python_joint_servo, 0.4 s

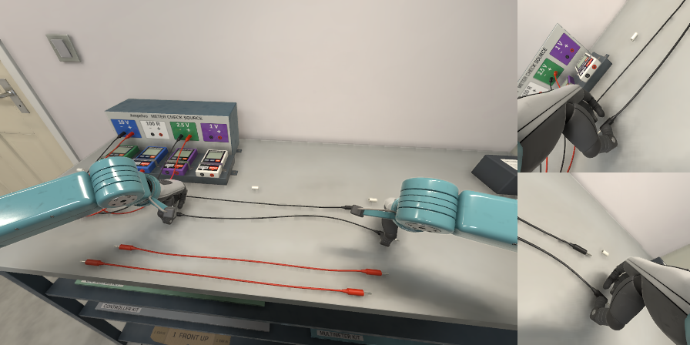R joints 95 54 -92 122 46 -94 93, 514 -267 6, -4 -9 -100, 90 -44 0, 10, tips 18 29 106, 18 65 107, 7 44 74. L joints 73 60 -65 122 45 -78 53, 527 264 7, 0 9 -100, -100 8 1, 9, tips 18 -29 107, 18 -64 108, 7 -43 74. Torso joints 215. Base. Head 6 38. Camera 195 9 421, 79 8 -61, 10 -100 0
right.servo_j([1.654, 0.937, -1.599, 2.134, 0.798, -1.645, 1.625])
right.gripper.move(0.010)
right.move_thumb(0.018, 0.029, 0.106)
right.move_index(0.018, 0.065, 0.107)
right.move_middle(0.007, 0.044, 0.074)
left.servo_j([1.273, 1.050, -1.138, 2.128, 0.789, -1.364, 0.930])
left.gripper.move(0.009)
left.move_thumb(0.018, -0.029, 0.107)
left.move_index(0.018, -0.064, 0.108)
left.move_middle(0.007, -0.043, 0.074)
torso.move(0.215)
base.move(0.000, 0.000, 0.000)
head.move(0.100, 0.659)

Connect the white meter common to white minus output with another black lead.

right.servo_j([1.631, 0.922, -1.611, 2.123, 0.767, -1.635, 1.648])
right.gripper.move(0.003)
right.move_thumb(0.018, 0.034, 0.106)
right.move_index(0.019, 0.058, 0.108)
left.servo_j([1.252, 1.040, -1.149, 2.124, 0.759, -1.353, 0.944])
left.gripper.move(0.001)
left.move_thumb(0.018, -0.034, 0.107)
left.move_index(0.019, -0.057, 0.108)
left.move_middle(0.007, -0.043, 0.075)
